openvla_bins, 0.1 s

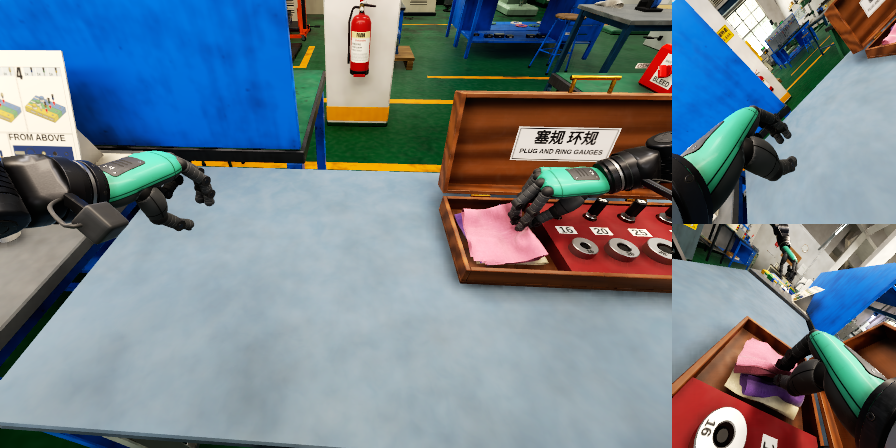R 349 -3 556, -40 64 66, -92 -32 -24, 0, tips 14 35 126, 24 49 125, 7 52 126, -10 43 56, -22 42 51. L -212 -21 443, 14 45 88, -37 85 -38, 29, tips 15 -25 124, 24 -69 125, 6 -69 125, -10 -41 66, -22 -40 59. Base. Head 4 36. Camera 444, -1 -72 -70

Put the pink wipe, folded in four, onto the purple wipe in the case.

128 128 128 128 128 128 0 128 128 128 128 128 128 128 128 128 128 128 128 128 128 128 128 128 128 128 128 128 77 128 128 128 128 128 128 128 128 128 128 128 128 128 128 128 128 128 128 128 128
